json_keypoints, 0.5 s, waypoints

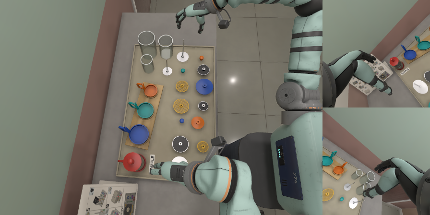R 431 -456 1293, 11 -2 -99, 96 -24 11, 65, tips 13 0 104, 18 76 106, 3 78 105. L 467 33 1310, 0 0 -100, -100 0 0, 81, tips 13 10 103, 18 -89 104, 3 -90 105. Base. Camera 462 37 1854, 8 -31 -95, -100 -7 -7
{"right": {"points": [417.6, -453.5, 1412.2, 390.0, -446.2, 1288.3, 471.6, -466.2, 1297.7], "thumb": [12.5, 0.0, 104.5], "index": [17.6, 76.2, 105.9], "middle": [3.5, 78.0, 105.0]}, "left": {"points": [467.0, 33.1, 1430.3, 416.4, 33.2, 1310.5, 517.0, 33.3, 1310.2], "thumb": [12.7, 10.3, 103.3], "index": [17.8, -89.0, 104.3], "middle": [3.4, -89.5, 105.2]}, "base": [0.0, 0.0, 0.000]}

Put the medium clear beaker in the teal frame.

{"right": {"points": [440.0, -497.8, 1357.7, 427.8, -493.3, 1233.4, 491.7, -519.0, 1245.9], "thumb": [12.7, 8.8, 104.5], "index": [17.6, 70.8, 105.5], "middle": [3.5, 69.3, 105.0]}, "left": {"points": [466.8, 33.0, 1430.4, 416.2, 33.2, 1310.5, 516.8, 33.3, 1310.3]}, "base": [0.1, 0.1, 0.000]}
